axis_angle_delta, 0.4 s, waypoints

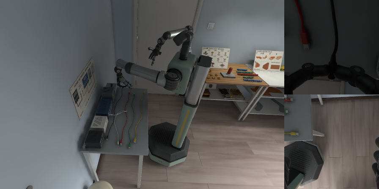R 411 -277 309, 30 14 -95, 43 -90 0, 126, tips 0 -75 145, 23 74 147, 0 74 147, -23 74 147. L 614 16 65, -15 -13 -98, 96 23 -18, 4, tips 0 12 128, 23 -94 136, 0 -9 130, -23 -92 137. Base. Camera -70 1124 1016, 29 -72 -63, -91 -41 5

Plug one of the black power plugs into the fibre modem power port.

right position: 0.0 0.1 0.0; rotation: -0.96 -0.26 0.01 0.1
left position: -3.6 8.1 3.1; rotation: -0.34 0.21 0.92 16.6; gripper: 0.0; thumb: 0.0 -1.9 -1.3; index: 0.0 1.2 0.7; middle: 0.0 3.0 -2.5; ring: 0.0 1.1 0.7
base: 0.0 0.0 0.0
